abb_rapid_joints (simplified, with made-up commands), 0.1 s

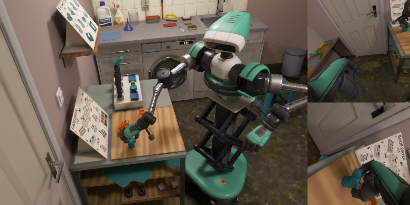R joints 83 6 -90 47 36 -81 56, 670 -123 68, -11 -42 -90, 97 -25 0, 41, tips 15 17 124, 21 73 126, 4 73 126, -12 69 122, -28 71 110. L joints 94 124 -81 130 101 -56 10, 336 422 230, 1 -20 -98, -100 -3 0, 29, tips 15 -16 125, 15 -77 126, 7 -44 74, -10 -41 66, -21 -39 59. Torso joints 258. Base. Camera 1142 886 1118, -44 -68 -58, -81 58 -6
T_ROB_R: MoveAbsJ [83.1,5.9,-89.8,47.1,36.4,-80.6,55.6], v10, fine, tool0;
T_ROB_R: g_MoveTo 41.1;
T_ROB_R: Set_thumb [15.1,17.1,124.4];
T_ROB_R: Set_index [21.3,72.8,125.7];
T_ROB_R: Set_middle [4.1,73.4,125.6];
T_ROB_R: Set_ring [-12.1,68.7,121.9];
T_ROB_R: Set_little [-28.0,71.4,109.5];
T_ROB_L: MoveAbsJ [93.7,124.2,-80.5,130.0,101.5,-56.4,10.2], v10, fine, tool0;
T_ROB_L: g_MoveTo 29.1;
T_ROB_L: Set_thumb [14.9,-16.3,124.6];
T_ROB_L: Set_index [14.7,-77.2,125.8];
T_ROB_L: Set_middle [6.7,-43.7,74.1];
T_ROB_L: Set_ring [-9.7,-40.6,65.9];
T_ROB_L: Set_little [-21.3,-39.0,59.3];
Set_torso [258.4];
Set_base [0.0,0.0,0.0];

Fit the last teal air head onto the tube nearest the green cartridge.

T_ROB_R: g_MoveTo 25.4;
T_ROB_R: Set_thumb [16.0,28.5,122.5];
T_ROB_R: Set_index [21.3,67.4,124.8];
T_ROB_R: Set_middle [4.1,69.9,124.6];
T_ROB_R: Set_ring [-12.1,67.2,121.9];
T_ROB_R: Set_little [-27.9,69.2,109.5];
T_ROB_L: g_MoveTo 29.4;
T_ROB_L: Set_middle [6.7,-43.7,74.2];
T_ROB_L: Set_ring [-9.8,-40.7,66.0];
T_ROB_L: Set_little [-21.5,-38.9,58.6];
Set_base [0.0,0.1,0.0];
